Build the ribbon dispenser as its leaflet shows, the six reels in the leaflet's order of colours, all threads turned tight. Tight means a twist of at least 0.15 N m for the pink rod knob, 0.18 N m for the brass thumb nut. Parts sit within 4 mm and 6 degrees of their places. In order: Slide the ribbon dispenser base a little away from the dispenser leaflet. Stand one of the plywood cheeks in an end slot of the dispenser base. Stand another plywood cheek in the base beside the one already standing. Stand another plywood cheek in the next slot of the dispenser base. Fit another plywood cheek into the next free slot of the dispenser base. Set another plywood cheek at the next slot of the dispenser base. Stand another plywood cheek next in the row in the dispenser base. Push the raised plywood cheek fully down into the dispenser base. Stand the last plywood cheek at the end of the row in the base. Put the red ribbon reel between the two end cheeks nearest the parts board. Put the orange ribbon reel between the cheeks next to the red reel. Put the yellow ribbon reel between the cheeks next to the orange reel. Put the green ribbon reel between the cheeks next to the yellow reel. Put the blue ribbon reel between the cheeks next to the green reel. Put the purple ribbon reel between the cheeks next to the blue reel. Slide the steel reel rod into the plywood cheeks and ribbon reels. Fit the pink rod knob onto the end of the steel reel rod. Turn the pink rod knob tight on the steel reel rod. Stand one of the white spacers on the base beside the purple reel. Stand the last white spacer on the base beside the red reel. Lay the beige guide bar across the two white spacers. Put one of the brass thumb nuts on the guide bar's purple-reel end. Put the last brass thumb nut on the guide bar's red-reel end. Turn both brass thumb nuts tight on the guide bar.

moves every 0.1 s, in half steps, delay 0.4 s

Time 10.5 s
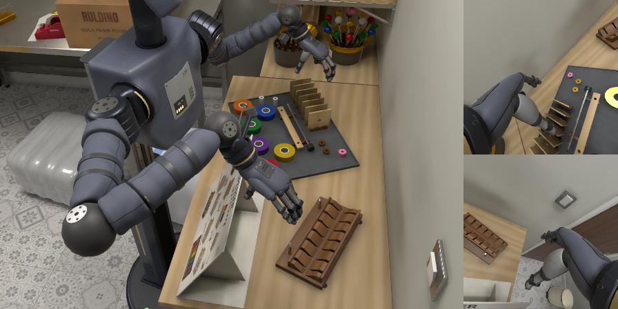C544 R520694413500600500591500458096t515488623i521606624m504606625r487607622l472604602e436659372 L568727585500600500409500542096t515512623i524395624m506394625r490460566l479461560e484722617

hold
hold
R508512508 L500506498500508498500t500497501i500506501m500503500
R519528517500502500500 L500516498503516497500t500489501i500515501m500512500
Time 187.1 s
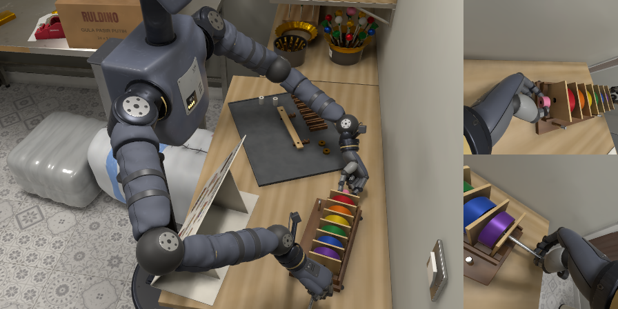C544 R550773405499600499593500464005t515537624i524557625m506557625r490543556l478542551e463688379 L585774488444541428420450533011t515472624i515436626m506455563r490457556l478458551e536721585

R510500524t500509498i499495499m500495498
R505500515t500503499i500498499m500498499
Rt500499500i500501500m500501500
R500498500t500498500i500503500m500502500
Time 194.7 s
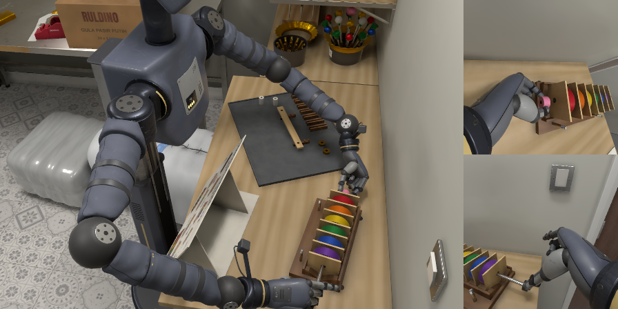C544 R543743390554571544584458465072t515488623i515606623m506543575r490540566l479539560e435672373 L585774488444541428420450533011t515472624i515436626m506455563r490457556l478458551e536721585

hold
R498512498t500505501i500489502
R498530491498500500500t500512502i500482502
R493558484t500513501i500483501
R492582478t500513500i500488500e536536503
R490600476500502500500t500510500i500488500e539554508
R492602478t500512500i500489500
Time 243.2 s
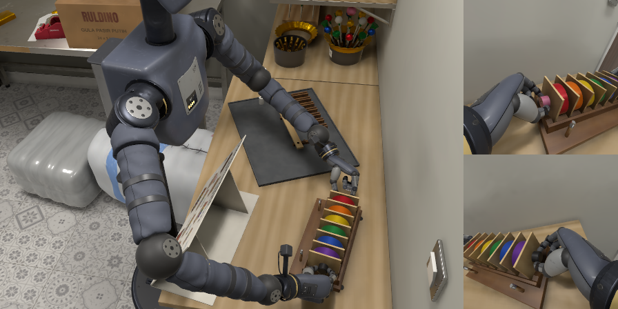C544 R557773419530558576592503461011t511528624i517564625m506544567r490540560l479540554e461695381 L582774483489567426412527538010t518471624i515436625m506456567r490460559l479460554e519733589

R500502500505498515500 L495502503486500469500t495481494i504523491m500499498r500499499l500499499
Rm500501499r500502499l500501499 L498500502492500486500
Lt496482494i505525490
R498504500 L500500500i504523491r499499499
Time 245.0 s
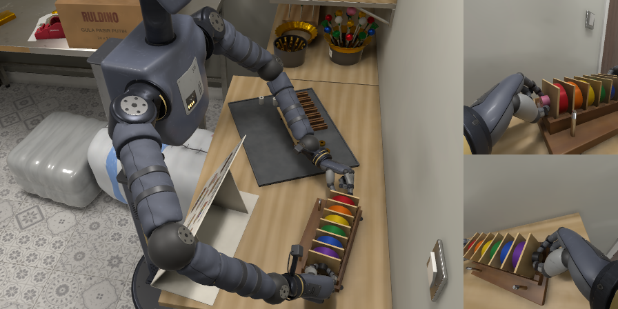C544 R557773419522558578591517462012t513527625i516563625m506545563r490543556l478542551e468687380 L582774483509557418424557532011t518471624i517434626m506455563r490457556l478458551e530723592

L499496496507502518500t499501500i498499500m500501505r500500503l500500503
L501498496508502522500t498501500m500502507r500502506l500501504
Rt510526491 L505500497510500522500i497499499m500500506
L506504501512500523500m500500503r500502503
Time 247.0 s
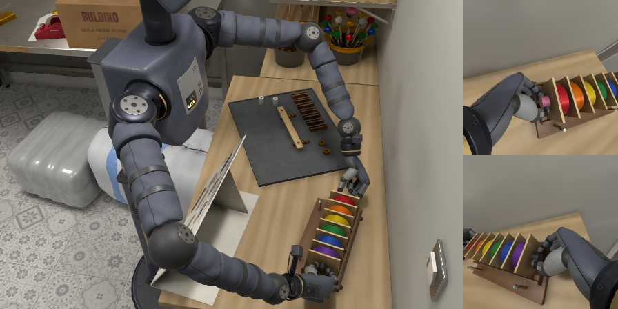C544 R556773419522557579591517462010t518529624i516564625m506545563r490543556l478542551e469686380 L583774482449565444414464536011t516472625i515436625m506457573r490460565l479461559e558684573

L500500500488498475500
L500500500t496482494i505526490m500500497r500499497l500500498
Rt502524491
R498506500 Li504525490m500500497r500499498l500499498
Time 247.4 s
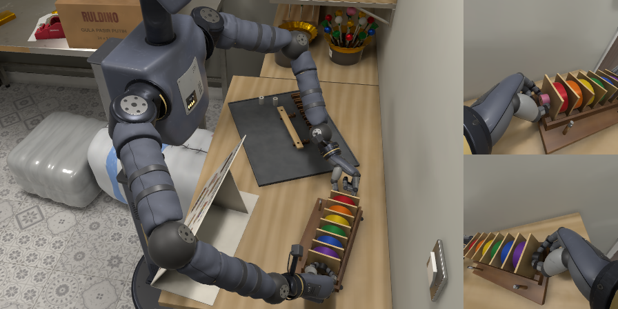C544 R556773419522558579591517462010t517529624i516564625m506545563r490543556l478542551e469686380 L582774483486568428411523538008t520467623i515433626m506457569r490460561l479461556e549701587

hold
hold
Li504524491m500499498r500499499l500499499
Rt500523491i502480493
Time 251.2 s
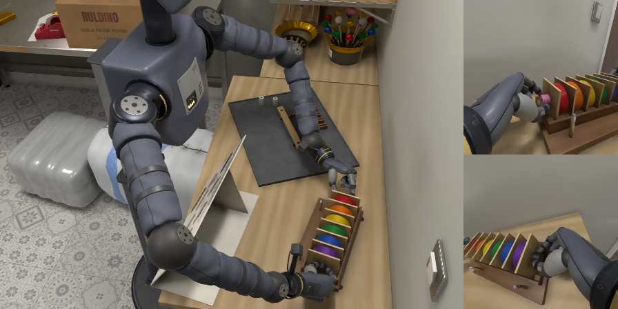C544 R556772419522558579591518462010t516529624i515563625m506545563r490543556l478542551e468686380 L583774483503561421419548534009t519469623i516434626m506455563r490458556l478458551e545707587

L509500496524500555500t498505500m500501505r500500503l501502502e530446492
L507500495528500564500t495503500i498506499m500501512r500501510l501503508e544424470
L507498497527500562500i499507499
L507500497522500553500t497501501i499507500
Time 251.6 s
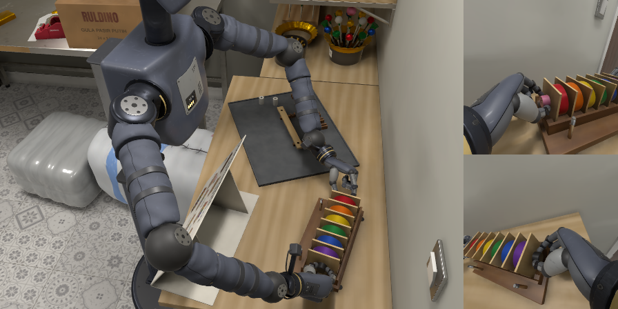C544 R556773419523558579591517461010t516530624i517563625m506545563r490543556l478542551e467687380 L583773483497564423415539536014t519472624i516431626m506455563r490458556l478458551e546706588

L506500499514500531500t499500500i500502499
R500506502500498502500 Lt501492499i501509498m500500499r500500499
Lt502481495i503518494m500500497r500500497l500499498
L500500502499500496500t502481495i503518494l501500497
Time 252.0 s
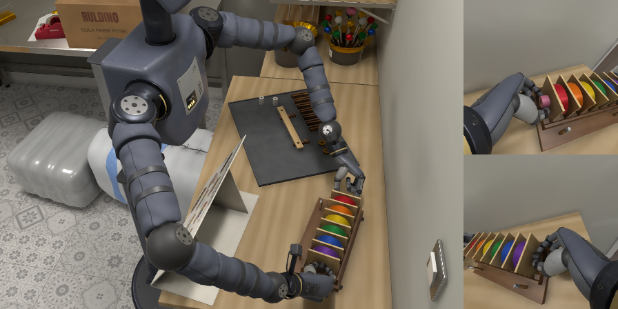C544 R556773419522557579591518461010t516529624i517563625m506545563r490543556l478542551e468686380 L584773482467569435408492539016t515476624i515433626m507457574r491460565l479461558e554693583

R498506502498498500500 L498500502490500476500i503518494m500500497r500500497l501500497
Rt500532486 L495500503482500456500t501482495i503518494m500500497r499500497l501499498
L493500503478500447500i503519494m500500497l500500498
L495500503479500451500m500500497r500500497l500500498
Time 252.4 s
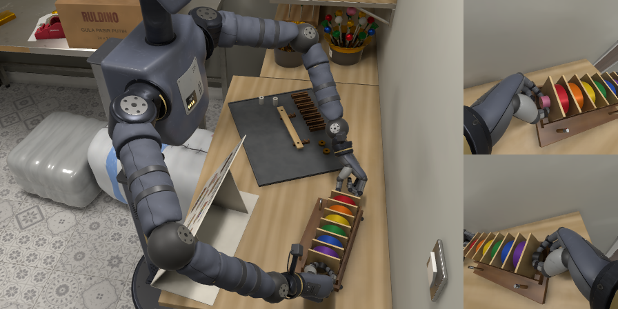C544 R556773419522557579590518462010t515529624i517563625m506545563r490543556l478542551e468686380 L584774482461568438409482538012t515473624i515436625m507456572r490459564l479461558e556688579

L498500502486500469500t499480494i504523491m500500497l500500498
L500500500t499478493i505526489m500500497r500499497l500499498
Lt498475491i505529487m500500497l500499498
Lt498472490i506532485m500500497r500499498l500499498
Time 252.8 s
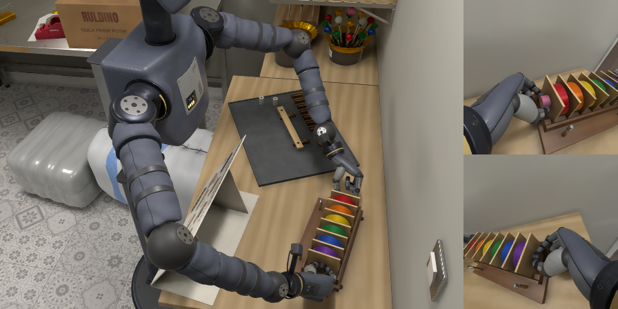C544 R556773420522558579591518462010t515530624i518563625m506545563r490543556l478542551e468686380 L583774482481569430409515539011t517472623i515436626m507456569r490459561l479461555e551697586

Lm500500497r500499498
Lm500499498l500499499
Lr499499499
hold
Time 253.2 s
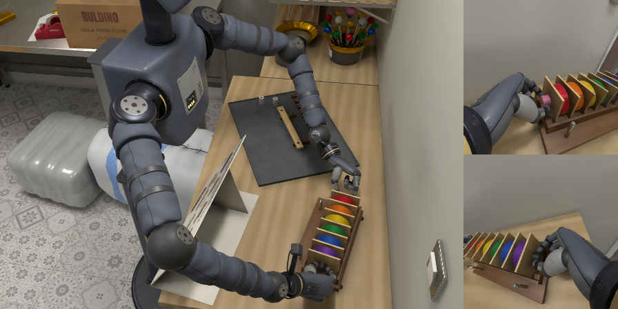C544 R556773420522558579591518462010t515529624i518563625m506545563r490543556l478542551e468686380 L583774483487568427411524538010t519471623i517436626m507456565r490459558l479460552e547704589

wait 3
L500500498
hold
Lt497473489r500499499
hold
hold
Lt498486496i503517494
R500506502498498498500t502532486 L500500498500498500500t501500500i500501500r500501500
Lt500502500i500499500
L500502498500500502500t500503500i500498500
L500502498502502509500t500503500i500497500
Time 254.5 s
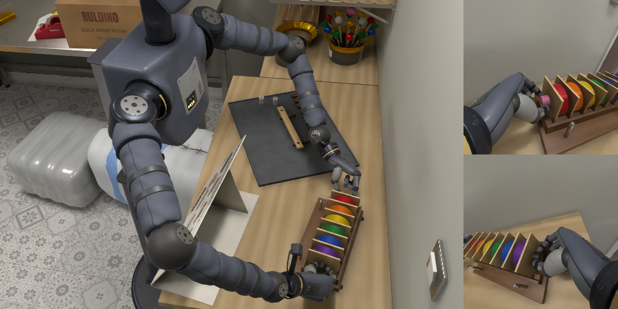C544 R556773419522558579591518462010t515529624i518563625m506545563r490543556l478542551e468686380 L583774482487567427411524538010t517470623i515436625m507455563r490457556l478459551e547704589

R500506502502500502500 L502502500507500516500t498497500i501506499m499501511r500502510l501502508
L504500501509500518500t499487498i502516496m499501509r500502508l501502507
L504500499508500520500t500478494i504525491m500501504r500500504l501501503
L502500500506500513500t501482495i503520493m500500497r500500497l500500498
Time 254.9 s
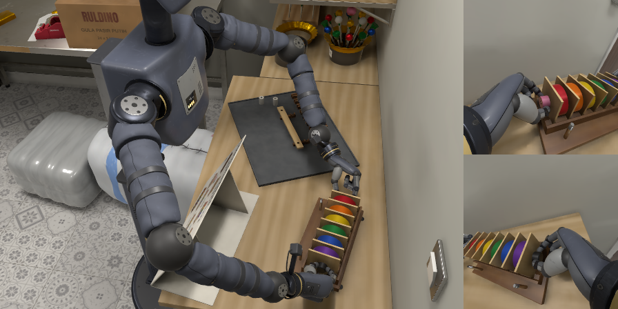C544 R556773419523558578591517462010t516530624i517563625m506545563r490543556l478542551e467687380 L583773482487567427410524537014t517473624i515434626m507455563r490458556l478459551e547703588

R498506502500498502500 Lt501487496i503515495r500500497
L500500500i502514496m500500497r500500497l501499498
L500502500500500498500m500500497r500499497l501499498
L498500500496500489500m500500497l501499498
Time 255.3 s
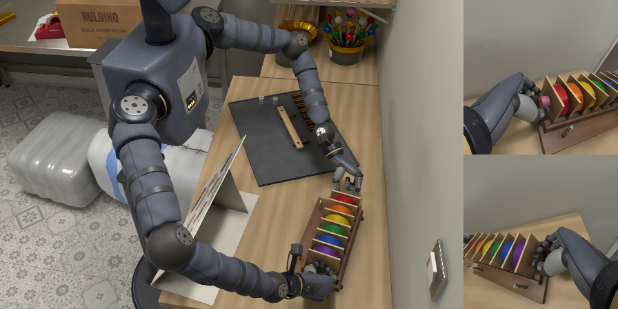C544 R556773419523557579590518461010t516530624i518563625m506545563r490543556l478542551e468687380 L584773482479569431408510538011t516472624i515436625m506456571r490460564l479461557e550699586

R498506500498498498500 L498500502490500478500
L496502501486500467500t501487497m500499498r500499498l500500498
L496502501483500460500t501486496i503516494
L496502501483500460500t500483495i504520493m500499498l499499499e475540503
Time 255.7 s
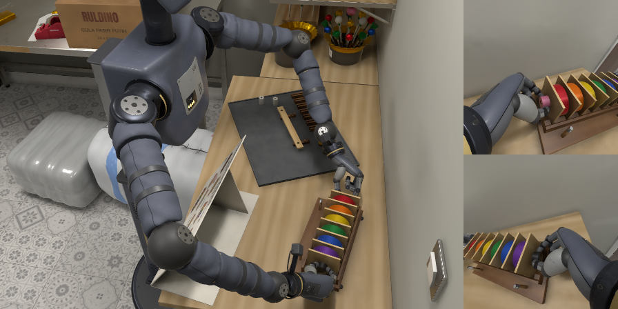C544 R556773420522557579590518462009t516530624i518563625m506545563r490543556l478542551e468686380 L584774482478569431408509539011t516472624i515436625m506456566r490459560l479460554e551697586

R500506500 L498502502484500464500t499480494i504523491r500499499
L498502500488500477500t498482495i503521492l500499499
Lt497481494i504523491r499499499
L500500498498498498500t497478493i505527489
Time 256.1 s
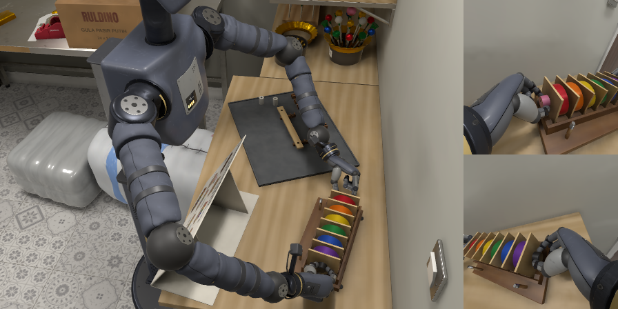C544 R556773420522558579591517462010t516530624i518563625m506545563r490543556l478542551e468687380 L583774483492566425413532537010t518471623i515436626m506456564r490458557l479459552e545707590

Lt497476491i505530487
Lt497473490i505532485
Li506533485
hold
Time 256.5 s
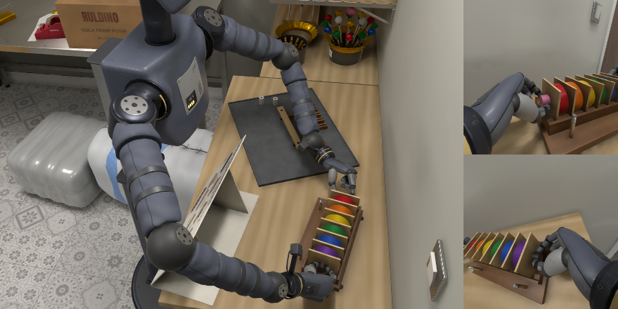C544 R556773420522558579591517462010t516530624i518563625m506545563r490543556l478542551e468687380 L583774483503561420419548534010t520470623i515436626m506455562r490457556l478458551e542711589

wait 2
Rt500517495i501486496 Lt498486496i503518494
Rt499500500i500499500 L502498498500500500500t499500500i500501500
R498506502498500500500t500499500i500501500 Lt500502500i500499500
R497506504498500498500t500498500i500503500 L502500498500500500500t500503500i500497500
R498504502t499497500i500503500 L500502498500500502500t500503500i500496500
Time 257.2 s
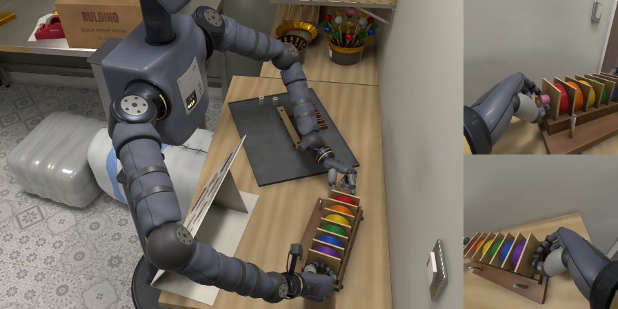C544 R556773419522558579591517462010t516530624i518563625m506545563r490543556l478542551e468687380 L583774483503561421419548534009t519470623i515436626m506455562r489457556l478458551e542711589

R498502500500498498500t499492500i500506500m500499503r500499502l500499501 L500502500502500502500t499506500i500492499m500500502r500501502l500501501
R496498489t499493500i498507500m500500506r500497503l501497503 L504498513t497508501i500495500m500501507r501503503l501503503
R490490476498500498500t499496500m500500506r500498506l500499504 L511490529t496508501m500501509r500502506l500501504
R484470464497500493500i498501500m500500506r500499504l501499503 L517468540t497502501m500501507r500501504l501501503
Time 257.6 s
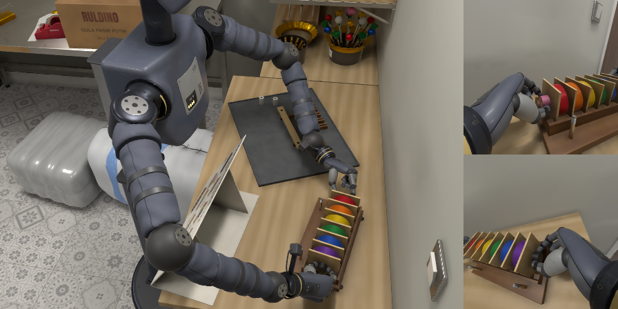C544 R556773420523558578591516461014t517527624i518566625m506545563r490543556l478542551e467687380 L583773483502561421419548534013t519473623i515433626m506455562r489457556l478458551e543710589

R477450463494500487500m500499505r500500503l500501504 L518442544m500500505r500500503l501500506
R474426465492500478500t500501500m500499504r500500502l501499504 L518418542i500501499r500500502e502444555
R471410468489500473500m500500503r500500502l501499504 L515412538m500500502r500500502e500442553
R473406470489500471500r500500502 L511428527r500500502e496458540
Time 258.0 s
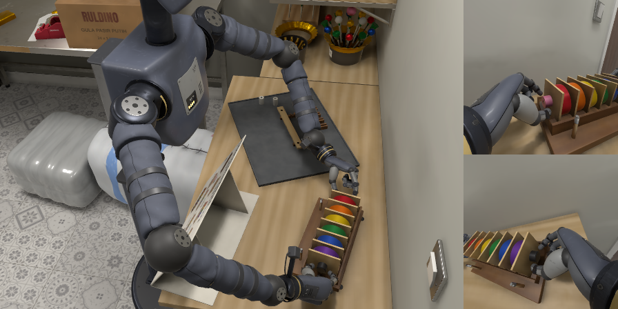C544 R555773417523558578591515462024t515520624i516574625m506544568r490540559l478540553e466687380 L585773485502562421419547535023t517480624i515427626m506456568r490460559l478460553e543709591

R476414475489500473500r500500502 L507454518m500500501r500500502e495474526
R483436482492500480500r500500502 L503478507r500500502e498486512
R490460488496500487500r500500502 Lr500500502
R497482493
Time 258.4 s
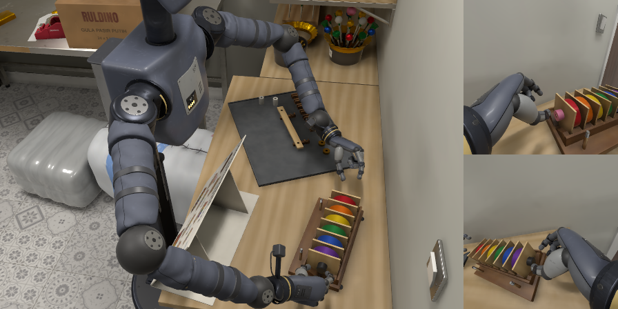C544 R550758409531559575592500461022t515521624i515573625m506543573r490540563l479539558e452681375 L588757494502562421419547535022t516479625i515428625m506457573r490460563l479461559e543699602

hold
R500500500
hold
hold
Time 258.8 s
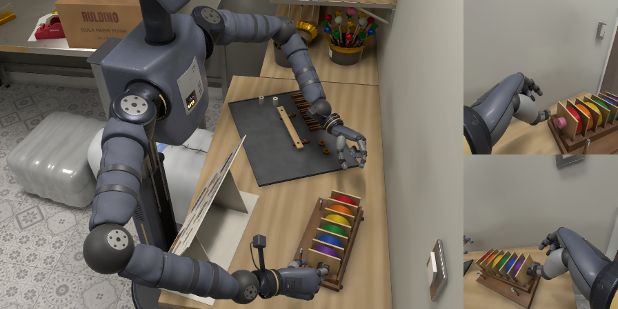C544 R546744405541558571591483462022t515521624i515573625m506544574r490540565l479539559e440677374 L589751496502562421419547535022t516479625i515428625m507457574r490460565l479460559e542695606

hold
hold
L500500502
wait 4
L498498498
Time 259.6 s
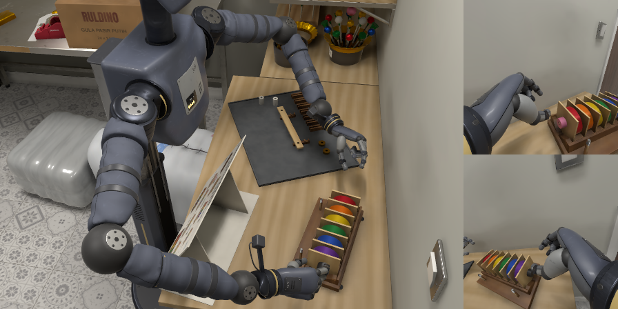C544 R546743405541557571591483462022t515521624i515573625m506544574r490540566l479539559e440677374 L589751496502562421419547535022t516479625i515428625m507457574r490460566l479460559e542695606

L497498493
L496498489502502498500e498508498
L494498487503504496500e496512497
L491496484503506494500e494518497
L490496480503508494500e495518495
L490494478505508495500e495518495
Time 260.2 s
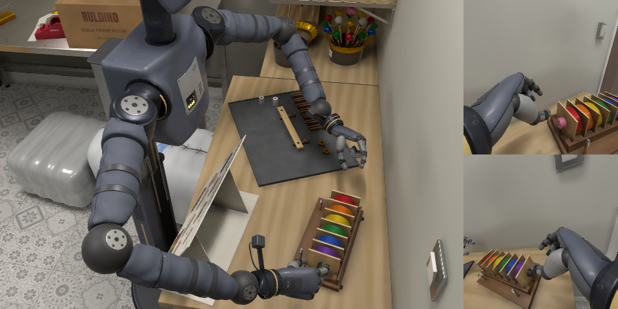C544 R546743405541557571591483462022t515521624i515573625m506544574r490540566l479539559e440677374 L589751496502562421419547535022t516479625i515428625m507457574r490460566l479460559e542695605

L490492478505508493500e493522495
L488492477506510491500e489526494
L488490475504510489500e487530493
L488488477504510489500e485532493
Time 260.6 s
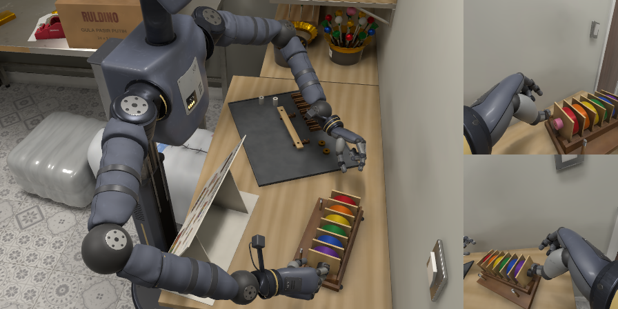C544 R546743405541558571591483462022t515521624i515573625m506544574r490540566l479539559e440677374 L587751492500563423422548539022t516479625i515428625m507457574r490460566l479460559e541698605

L487488481506512489500e483534495
L491484484507512487500e481534494
L492484488505512485500e477538494
L494486497505510483500e472540495
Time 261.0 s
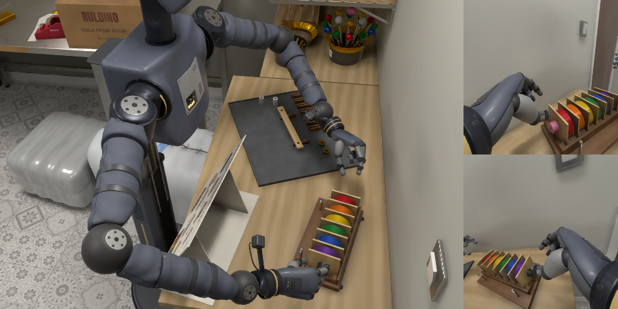C544 R546743405541557571591483462022t515521624i515573625m506544574r490540566l479539559e440677374 L585749487500567425428552546022t516479625i515428625m507457574r490460566l479460559e539704603

L497486504505510483500e468540496
L500486512507510483500e466540496
L502488521508510481500e462542497
L505492529506510479500e458542498
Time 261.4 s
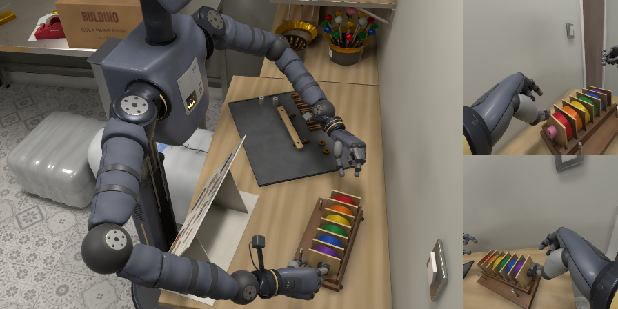C544 R546743405541557571591483462022t515521624i515573625m506544574r490540566l479539559e440677374 L583746484500570428438556555022t516479625i515428625m507457574r490460566l479460559e535711602

L507494540506510479500e453540499
L508498552508508479500e449538500
L508504565510506478500e445536502
L508510577510504478500e442534503
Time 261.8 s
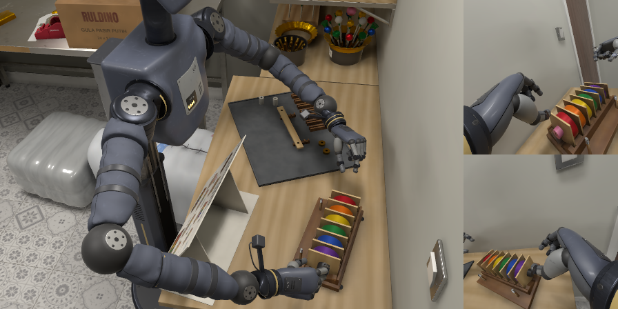C544 R546743405541557571591483462022t515521624i515573625m506544574r490540566l479539559e440677374 L583744487504573432450560562022t516479625i515428625m507457574r490460566l479460559e528720601

L506514587512504478500e440532505
L502520596512504478500e438528504
L498524606514504478500e434526506
L490528614516502479500e433522508
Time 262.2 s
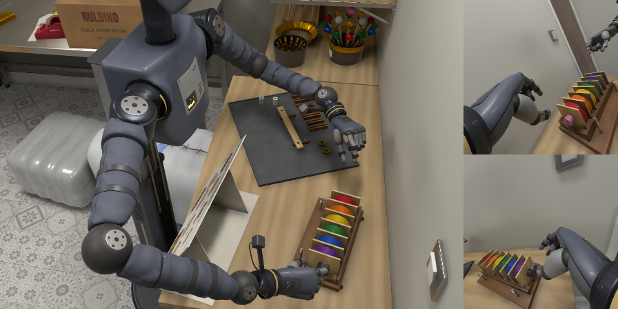C544 R546743405541557571591483462022t515521624i515573625m506544574r490540566l479539559e440677374 L585743497512576436464563568022t516479625i515428625m507457574r490460566l479460559e517728602

L483530621518502479500e431516509
L476532626520502479500e431512507
L467532630522502482500e431508509
L456532632523504484500e431504509
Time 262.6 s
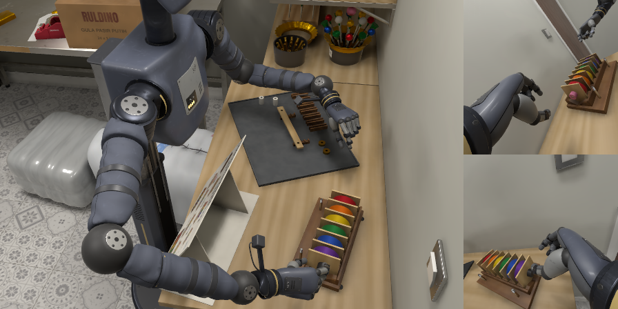C544 R546743405541557571591483462022t515521624i515573625m506544574r490540566l479539559e440677374 L586748518523579443476562575022t516479625i515428625m507457574r490460566l479460559e503734603

L448530633523504486500e431498509
L442526632523504486500e433494510
L435522628525504488500e435492510
L430518623524504490500e437490510
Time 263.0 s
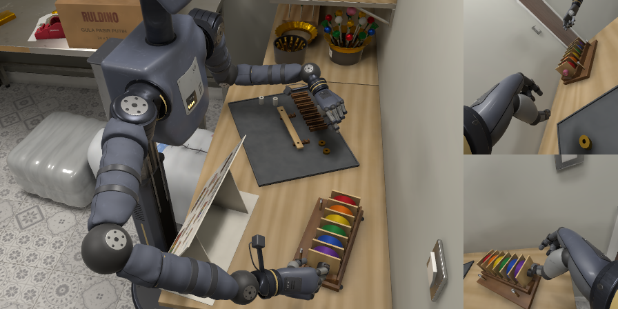C544 R546743405541557571591483462022t515521624i515573625m506544574r490540566l479539559e440677374 L581754545535582454486553583022t516479625i515428625m507457574r490460566l479460559e488737605

L425512616524504492500e439486509
L422506609523506494500e442484507
L422502601523506494500e448482508
L423498593521506496500e450482507
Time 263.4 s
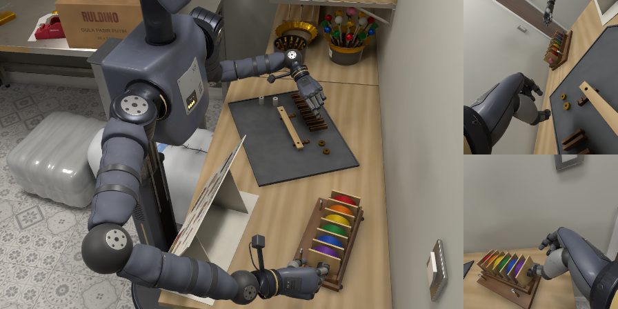C544 R546743405541557571591483462022t515521624i515573625m506544574r490540566l479539559e440677374 L569760574542584467494539592022t516479625i515428625m507457574r490460566l479460559e473736606

L425492583521506498500e454482505
L429490574518506499500e458482504
L435488565516506499500e464482505
L440488556514506501500e469482504
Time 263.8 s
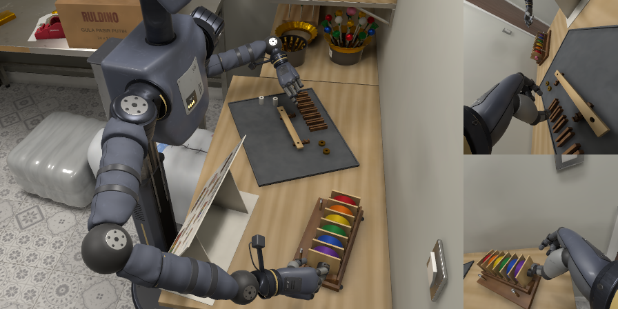C544 R546743405541557571591483462022t515521624i515573625m506544574r490540566l479539559e440677374 L552762598546586479499524597022t516479625i515428625m507457574r490460566l479460559e460733608

L448488547512504500500e473484503
L456488538510504500500e475486501
L464488530510504500500e481490503
L471490523508502502500e485492501
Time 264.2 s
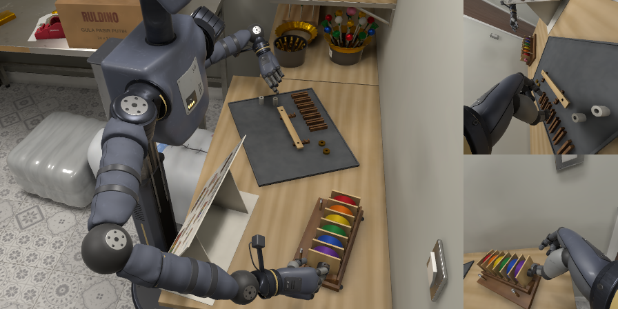C544 R546743405541557571591483462022t515521624i515573625m506544574r490540566l479539559e440677374 L536760615547587489504510599022t516479625i515428625m507457574r490460566l479460559e451729609

L481494517
L490496508502502500500
hold
hold
